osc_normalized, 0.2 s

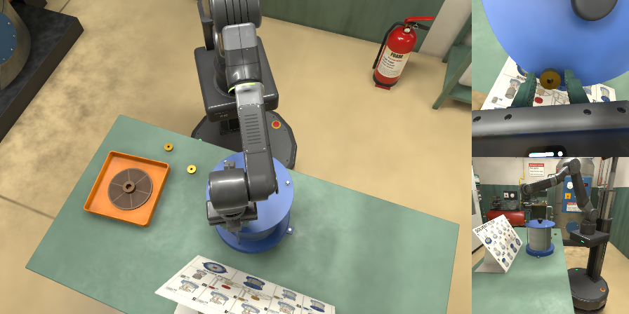R 625 -112 244, 0 0 -100, 9 100 0, 41. Base. Camera 917 -111 1170, -45 4 -89, 20 98 -6

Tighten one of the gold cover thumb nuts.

[-0.003, -0.002, -0.005, 0.002, 0.001, 0.703, 0.26, 0.000, 0.000, 0.000]
